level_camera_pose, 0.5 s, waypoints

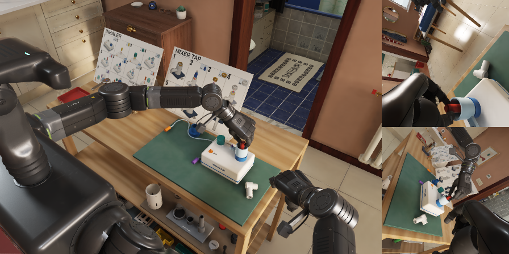R 249 681 475, 12 93 34, -46 -25 85, 37, tips 15 11 125, 15 82 125, 7 43 74, -10 40 66, -22 39 60. L 181 723 733, 23 92 31, -79 -1 61, 4, tips 16 -33 124, 16 -60 126, 6 -44 66, -10 -42 58, -22 -40 53. Base. Camera 883, 0 66 75, 100 1 0
R562670369512593534454475585037t500500500i500500500m500500500r500500500l500500500 L545681433523592531421499561004t500500500i500500500m500500500r500500500l500500500 B500500500

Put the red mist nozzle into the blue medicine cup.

Rm500500499 L545683433523592531421500561000t501495498i501506498
